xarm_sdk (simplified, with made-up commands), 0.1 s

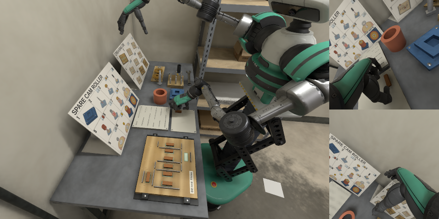R 655 -160 432, -3 1 -100, 100 0 -3, 96, tips 15 -12 123, 21 106 124, 4 106 125, -13 107 122, -28 104 102. L 409 -59 27, 1 1 -100, -100 8 -1, 30, tips 16 -15 107, 16 -78 108, 6 -43 74, -10 -40 66, -22 -39 59. Base. Camera 506 624 657, -1 -73 -68, -100 -1 3
right.set_servo_cartesian([655.4, -160.1, 432.3, -178.2, -0.7, 90.2])
right.set_gripper_position(850)
right.move_thumb(15.0, -12.0, 123.1)
right.move_index(21.1, 105.6, 124.2)
right.move_middle(3.9, 106.3, 125.3)
right.move_ring(-12.5, 106.7, 121.6)
right.move_little(-28.2, 104.4, 102.2)
left.set_servo_cartesian([409.3, -58.6, 27.2, -179.5, 0.8, -94.5])
left.set_gripper_position(270)
left.move_thumb(16.1, -15.4, 107.1)
left.move_index(16.0, -78.3, 107.7)
left.move_middle(6.3, -43.5, 74.0)
left.move_ring(-10.1, -39.7, 66.4)
left.move_little(-21.5, -39.3, 59.1)
base.move(0.0, 0.0, 0.0)

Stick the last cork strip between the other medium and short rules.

right.set_servo_cartesian([655.5, -159.5, 432.2, -178.2, -0.6, 90.2])
left.set_servo_cartesian([409.0, -60.0, 16.8, -179.4, 0.6, -94.4])
left.set_gripper_position(268)
left.move_thumb(16.2, -14.8, 106.8)
left.move_index(15.6, -78.1, 107.7)
left.move_middle(6.3, -43.6, 73.9)
left.move_ring(-10.1, -39.5, 65.7)
left.move_little(-21.3, -39.4, 59.1)
base.move(0.0, -0.2, 0.0)
